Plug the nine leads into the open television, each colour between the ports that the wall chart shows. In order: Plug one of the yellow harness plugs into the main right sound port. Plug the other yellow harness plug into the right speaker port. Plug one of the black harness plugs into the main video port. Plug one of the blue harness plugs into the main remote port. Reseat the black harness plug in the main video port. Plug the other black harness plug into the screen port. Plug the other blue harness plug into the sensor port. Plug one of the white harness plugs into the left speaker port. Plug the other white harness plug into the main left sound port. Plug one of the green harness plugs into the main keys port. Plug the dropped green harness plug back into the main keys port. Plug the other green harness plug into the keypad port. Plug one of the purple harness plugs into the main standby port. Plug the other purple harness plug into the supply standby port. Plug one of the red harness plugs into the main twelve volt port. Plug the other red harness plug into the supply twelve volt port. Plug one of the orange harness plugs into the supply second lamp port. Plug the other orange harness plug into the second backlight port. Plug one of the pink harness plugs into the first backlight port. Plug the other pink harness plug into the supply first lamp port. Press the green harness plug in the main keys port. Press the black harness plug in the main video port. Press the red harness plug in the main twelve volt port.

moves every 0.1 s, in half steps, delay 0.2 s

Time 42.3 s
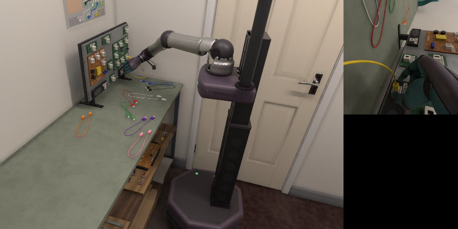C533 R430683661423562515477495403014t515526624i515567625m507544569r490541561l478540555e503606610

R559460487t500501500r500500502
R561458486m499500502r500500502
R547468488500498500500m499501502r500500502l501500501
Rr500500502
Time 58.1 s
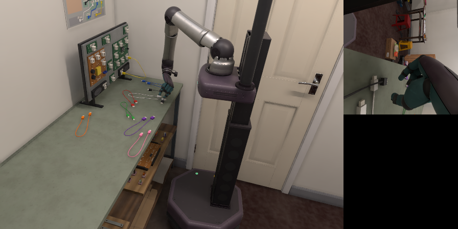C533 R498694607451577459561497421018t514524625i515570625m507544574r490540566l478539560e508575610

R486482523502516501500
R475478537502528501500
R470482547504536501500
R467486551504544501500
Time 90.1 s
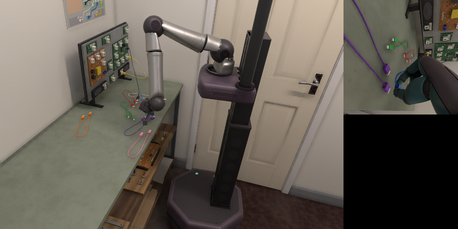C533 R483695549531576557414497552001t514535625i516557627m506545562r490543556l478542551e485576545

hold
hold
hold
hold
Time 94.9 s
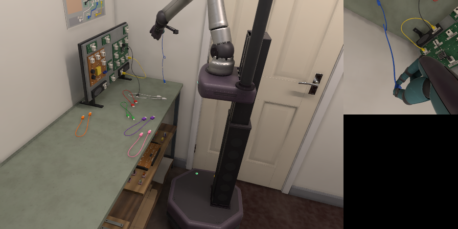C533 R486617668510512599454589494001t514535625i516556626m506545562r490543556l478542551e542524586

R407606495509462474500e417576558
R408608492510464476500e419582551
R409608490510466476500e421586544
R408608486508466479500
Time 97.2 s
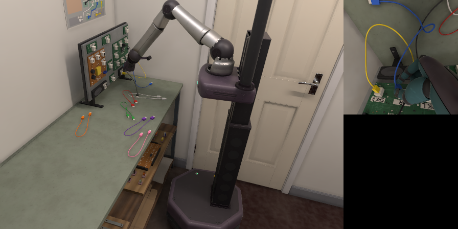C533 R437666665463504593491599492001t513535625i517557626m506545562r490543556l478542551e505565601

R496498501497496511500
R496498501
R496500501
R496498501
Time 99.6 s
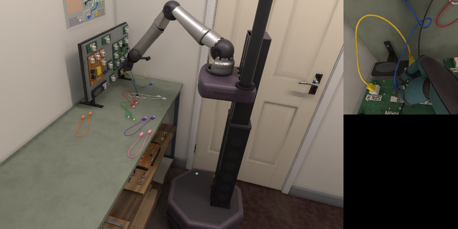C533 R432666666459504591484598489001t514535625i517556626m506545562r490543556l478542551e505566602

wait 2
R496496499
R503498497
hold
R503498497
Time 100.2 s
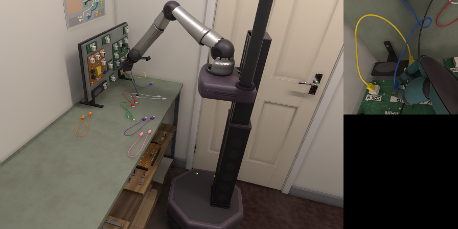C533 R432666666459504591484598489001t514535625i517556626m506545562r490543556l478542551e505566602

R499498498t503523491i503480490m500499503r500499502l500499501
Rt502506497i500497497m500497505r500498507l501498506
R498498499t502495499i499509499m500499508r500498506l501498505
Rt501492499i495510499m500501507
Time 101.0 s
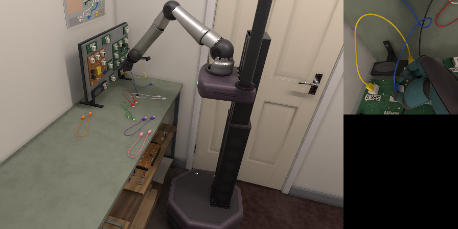C533 R432666666459504591484598488013t515527624i515566625m506544572r490541562l479539556e506566603

R519496467r500500502l500500502
R529496452
R536496439r500500502
R539496436
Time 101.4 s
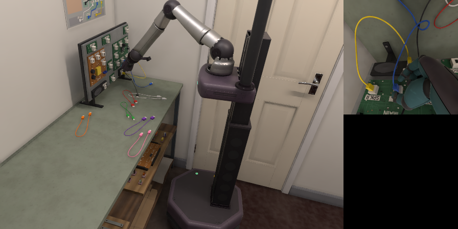C533 R434666663459504591484598488013t515527624i515566625m506543574r490541565l478539559e506564602

R530496453
R517498474
hold
R503500497
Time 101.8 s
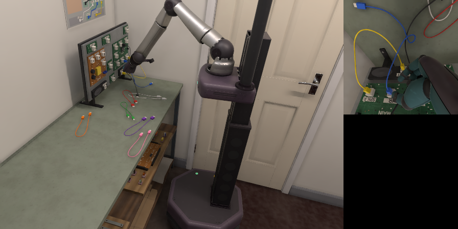C533 R439665654458504591484598488013t515527624i515566625m506543574r490541566l478539559e507560600

hold
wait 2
R519500486496500499500t500497500i500503500
R534500473487496500500
R545500463475492501500
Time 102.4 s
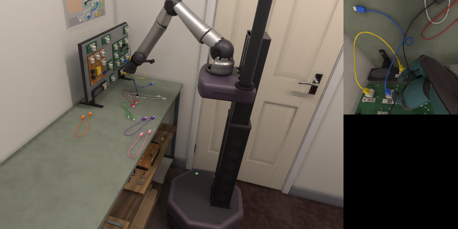C533 R439665654459504591484598488013t515527624i515566625m506543574r490541566l478539559e507560600

R547500461465488500500
R542500467456488501500
R537500470452486500500
R532500474451486498500
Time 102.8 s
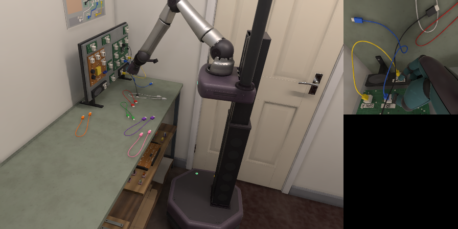C533 R445666648455516588484595475017t515524624i515569625m506543574r490541566l478539559e515553602

R530502476451484498500
R525502478451484496500
R523502480451486496500
R520500482451486496500
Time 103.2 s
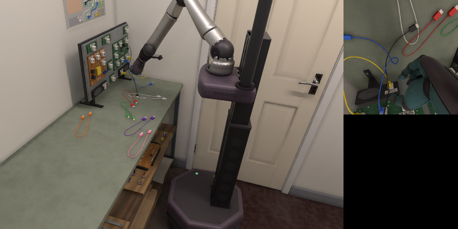C533 R450667643448539576488585449017t515524624i515569625m506543574r490541566l478539559e521547603

R518500484451486496500
R521502485450486494500
R519502488452484492500
R519504488451484490500
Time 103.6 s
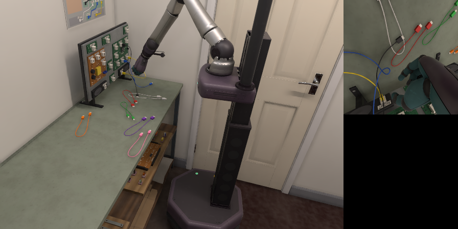C533 R453669640444558559495568427017t515524624i515569625m506543574r490541566l478539559e519545599

R519506486453484489500
R517506489453486489500
R516508489452486487500
R514508490452484487500
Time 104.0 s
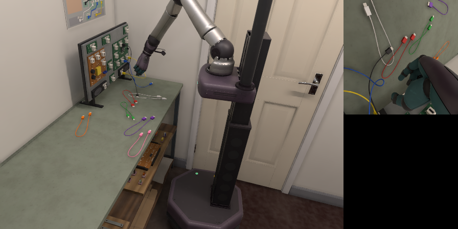C533 R456670637443574536505546412017t515524624i515569625m506543574r490541566l478539559e517549602

R514510490454484485500
R514512490454484485500
R513514488456484484500e491580547
R513518488462486486500
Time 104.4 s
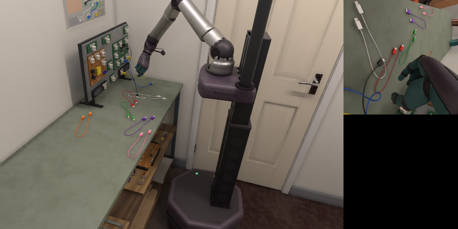C533 R458672634448585510516521403017t515524624i515569625m506543574r490541566l478539559e515559608

R512520486469490488500
R509516489481494493500
R506508492
hold
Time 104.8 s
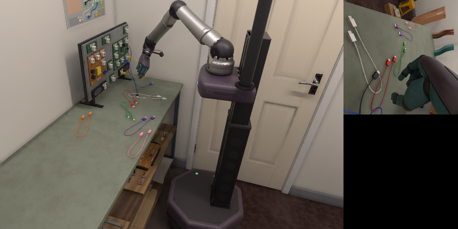C533 R460675632454588488523499403017t515524624i515569625m506543574r490541566l478539559e514570614

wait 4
R501500498
hold
hold
R496488495502508499500
R494474493504520499500
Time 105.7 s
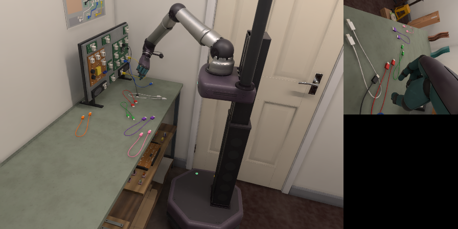C533 R460676631455588486524497403017t515524624i515569625m506543574r490541566l478539559e514571614

R488454495506532498500
R487442498506542498500
R485436498506548498500
R485434498504550499500
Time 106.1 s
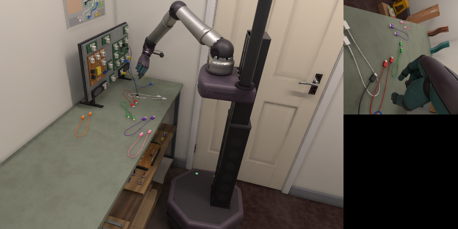C533 R459672631455589493513498401017t515524624i515569625m506543574r490541566l478539559e515563611

R485436500502552499500
R484438503499552498500
R484440503498552499500e526442469
R484442503498550499500e526446469
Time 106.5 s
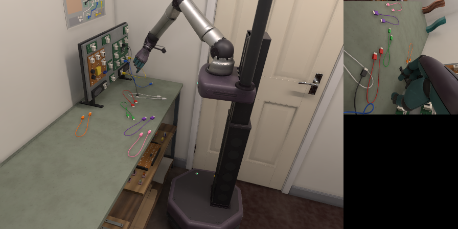C533 R456662631455589507485500401017t515524624i515569625m506543574r490541566l478539559e519552606

R486444502496550499500
R489446503496550499500
R489450503494550500500
R489452505492550502500
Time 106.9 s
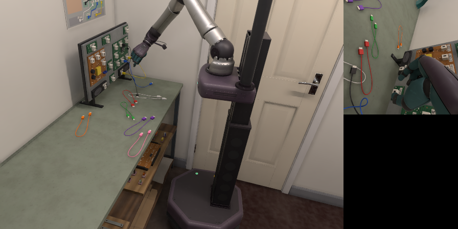C533 R453653633460590518458499409017t515524624i515569625m506543574r490541566l478539559e523543601

R490454507492550502500
R490456507490550503500
R492460507490550501500
R492462507488550502500
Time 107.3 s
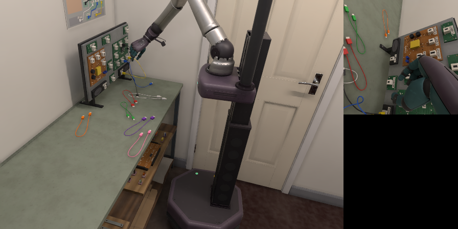C533 R451645634466591524434495425017t515524624i515569625m506543574r490541566l478539559e526537595

R492464507488550502500
R494466508486550502500
R494468508487550504500
R496470507487548504500
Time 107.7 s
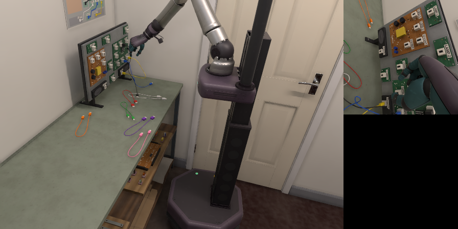C533 R450640636472592527416490447017t515524624i515569625m506543574r490541566l478539559e528533590

R496472507485548505500
R498474507485548505500
R498478509485548505500e511486482
R498480509485548505500e511486482
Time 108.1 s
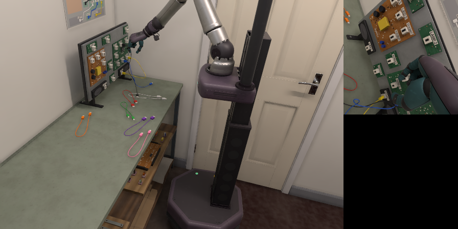C533 R449635637478594526405485472017t515524624i515569625m506543574r490541566l478539559e529529586

R500482508483548505500e509488483
R500484506483548505500e505490482
R500486506483548505500e503490482
R500488506483548505500
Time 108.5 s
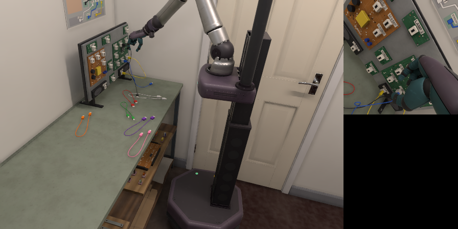C533 R449632638482596522402481500017t515524624i515569625m506543574r490541566l478539559e531527583

R502492508483548505500
R502494506483548505500
R504496505483548505500
R504498505483548505500
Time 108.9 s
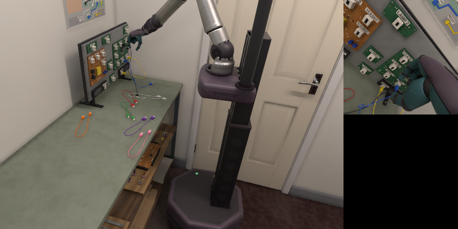C533 R449631639484597517406480528017t515524624i515569625m506543574r490541566l478539559e531526581

R506500505483548505500e505498503
R506502505483548505500e521500527
R506504505483548507500e519502530
R507508504483548507500
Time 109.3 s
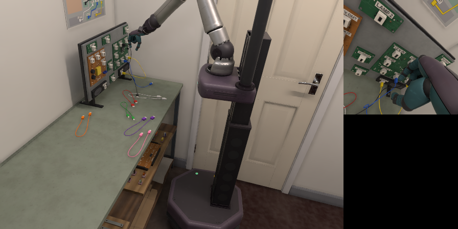C533 R449631640485598511418482554017t515524624i515569625m506543574r490541566l478539559e532526581

R509512502483546505500
R509514502483548505500
R508516500483548505500
R508518500485548505500
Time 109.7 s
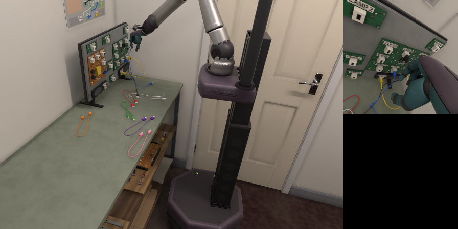C533 R450632641484599506436485576017t515524624i515569625m506543574r490541566l478539559e533526584

R508520500485548505500
R510522497485548505500
R510524497485548505500
R511526495487548504500
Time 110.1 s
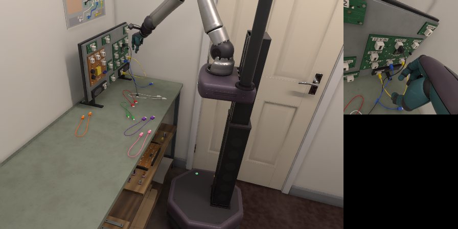C533 R451635640482598501459492591017t515524624i515569625m506543574r490541566l478539559e530528583

R510530493487548504500
R510532493486550502500
R512534492486550502500
R512536492486550502500
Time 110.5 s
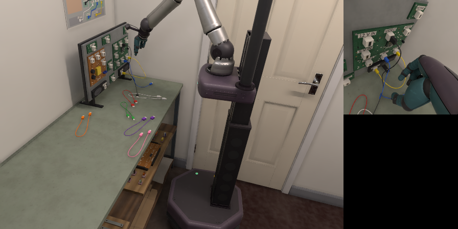C533 R452640640480598498485499599017t515524624i515569625m506543574r490541566l478539559e526530583

R511538488488550502500
R511540486487550500500
R511542486489550499500
R511544486489548499500
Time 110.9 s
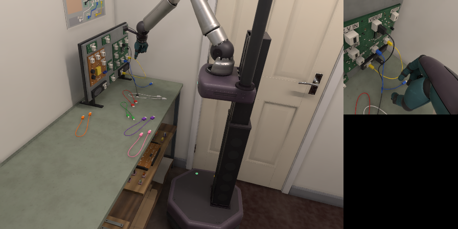C533 R453646638478597497514506599017t515524624i515569625m506543574r490541566l478539559e520534583

R512546484489550497500
R511548482491550497500e464540513
R511552480490550495500
R510554478492550494500
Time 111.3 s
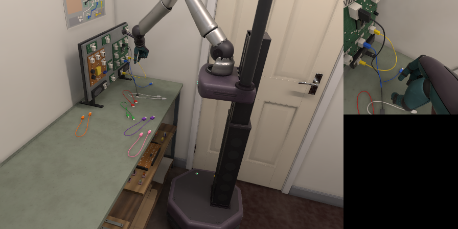C533 R455653636478597497540512591017t515524624i515569625m506543574r490541566l478539559e514539584

R510554476492550494500
R510556476491550492500
R507558475493550492500
R507562473493548490500
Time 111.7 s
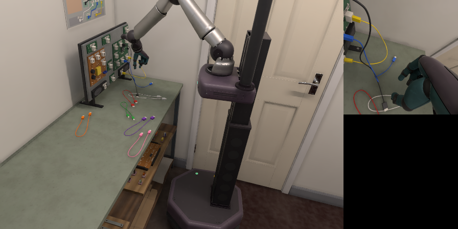C533 R456662633480598498565514575017t515524624i515569625m506543574r490541566l478539559e508547586

R506564471494548487500
R507566469494548487500
R505568469495548485500
R505570467495548483500
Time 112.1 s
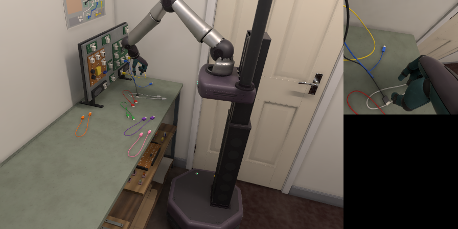C533 R457672628486599499583512554017t515524624i515569625m506543574r490541566l478539559e500558587

R503572468496548480500
R502574466496546480500
R501570468499538482500
R500564473498528486500
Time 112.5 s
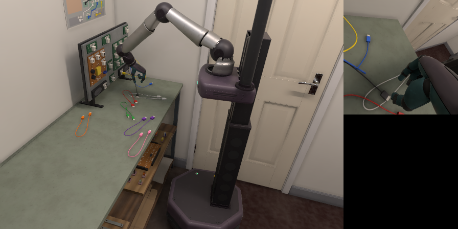C533 R458684623495600500596505529017t515524624i515569625m506543574r490541566l478539559e493573588

R501544481500516492500
R502524491499508496500
hold
R502500499
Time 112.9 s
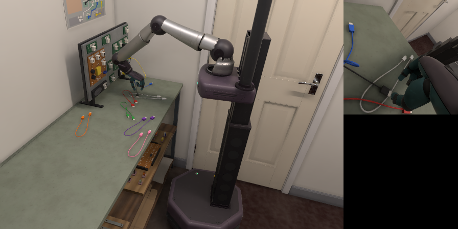C533 R458694619503600499599497514017t515524624i515569625m506543574r490541566l478539559e490585588

hold
hold
R511480503499500504500
R525460507499502511500
R547440511499506523500
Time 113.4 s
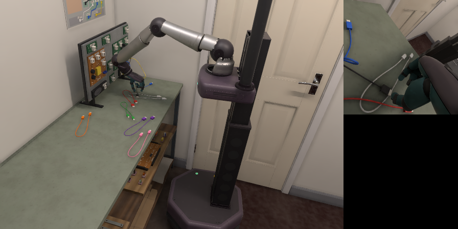C533 R458694619503600499599497513017t515524624i515569625m506543574r490541566l478539559e490584588

R567432509500510534500
R581428507500512542500e585346525
R587430503501514546500
R587432503501516546500
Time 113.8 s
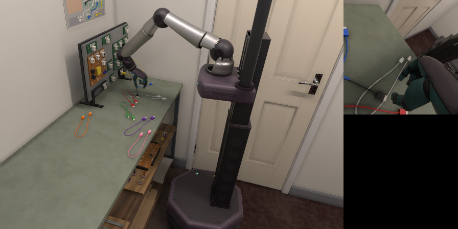C533 R464685620490600499599510510017t515524624i515569625m506543574r490541566l478539559e499564591

R585436504501518546500e599380497
R580438503503520545500e594394485
R575440505505520544500
R571442506506522542500
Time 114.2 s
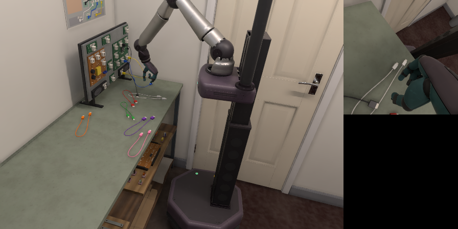C533 R477675621465594502594535502017t515524624i515569625m506543574r490541566l478539559e515543591

R565446508506522542500
R561448509508524541500
R555450509510524541500
R549452510510526541500
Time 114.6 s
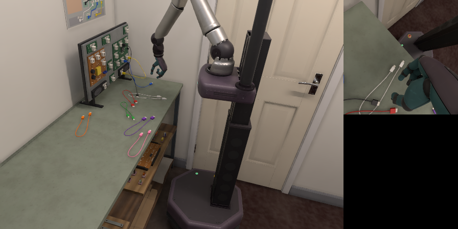C533 R487665623444582510582557493017t515524624i515569625m506543574r490541566l478539559e530530589

R543454510510526541500
R535454513512526540500
R529456512514528540500
R521456515515528537500
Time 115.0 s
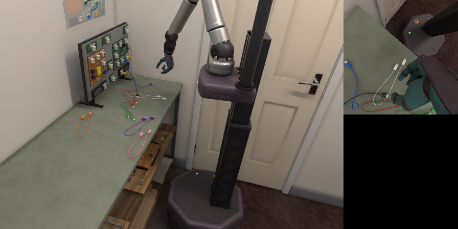C533 R494657625429567524565574486017t515524624i515569625m506543574r490541566l478539559e544523587

R513458517515530537500
R504460520517530535500
R494462523517530535500
R482464524519530534500
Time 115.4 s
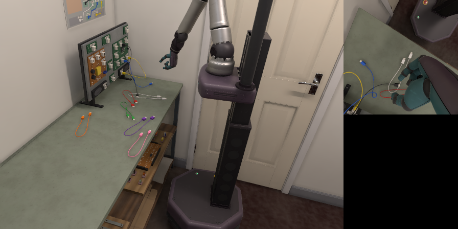C533 R496649628422548541546587484017t515524624i515569625m506543574r490541566l478539559e554521586

R469466528519530534500
R451468531519532534500
R432470539520532532500e456518521
R411472543519532530500e437526525
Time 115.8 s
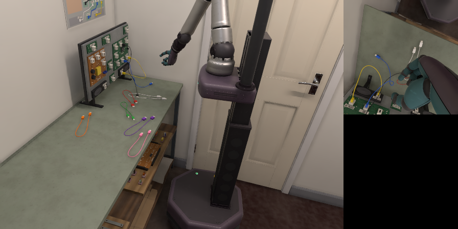C533 R493643633424529558526596487017t515524624i515569625m506543574r490541566l478539559e554521588

R393476549519530528500e422534525
R379482551516526525500e412540520
R373488548514520519500
R368492548510514512500
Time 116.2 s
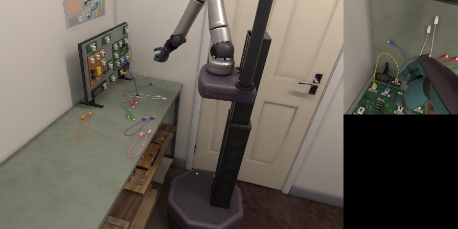C533 R479638641432510573508600494017t515524624i515569625m506543574r490541566l478539559e543526592

R368494546507510508500
R368496546
R371498543
R386498536
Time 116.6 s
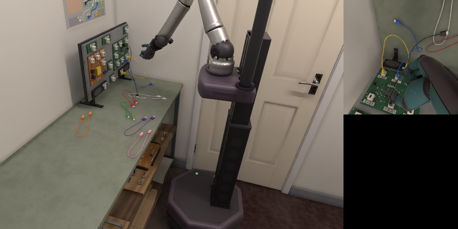C533 R458636650438501579500600499017t515524624i515569625m506543574r490541566l478539559e529534593

R404500529
R439498518
R469498509
hold
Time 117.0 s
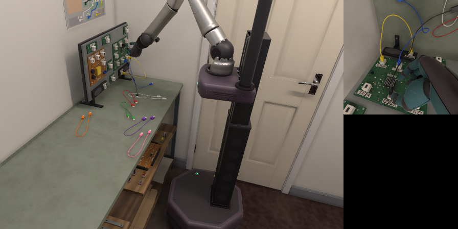C533 R439636656439500579500600500017t515524624i515569625m506543574r490541566l478539559e519540592

hold
hold
R490500516
R479500529502498499500
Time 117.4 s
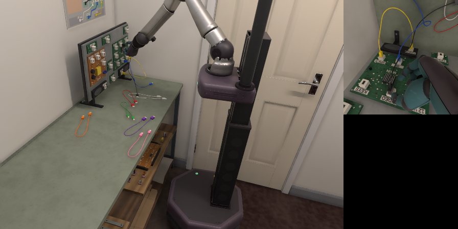C533 R437636656438500579500600500017t515524624i515569625m506543574r490541566l478539559e518541592

R474500539
R475500535t500505500i500495500
R482498524500500500500
R489498514i500495500
